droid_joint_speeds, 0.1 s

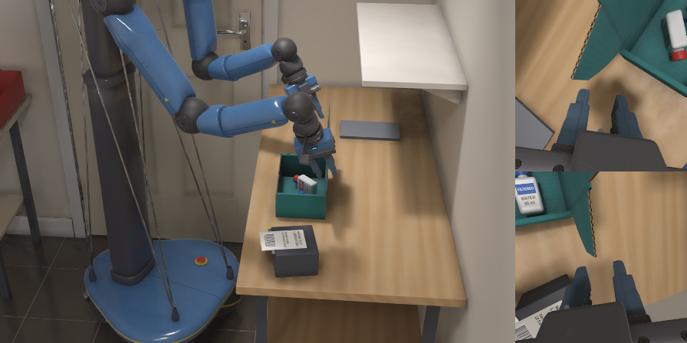R joints 3 31 83 18 -100 -109, 660 -177 210, 25 29 -92, 88 32 34, 28. L joints -10 -2 121 -2 -90 -42, 506 151 174, 49 -5 -87, -68 -64 -35, 28. Torso joints 745. Base. Camera 1169 -1712 1241, -35 77 -54, 91 42 0

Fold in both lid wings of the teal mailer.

[0.00, 0.00, 0.01, 0.00, -0.01, 0.00, 0.70, 0.23, 0.52, -0.15, 0.18, -0.69, -1.19, 0.70, 0.000, 0.000, 0.000, 0.00]
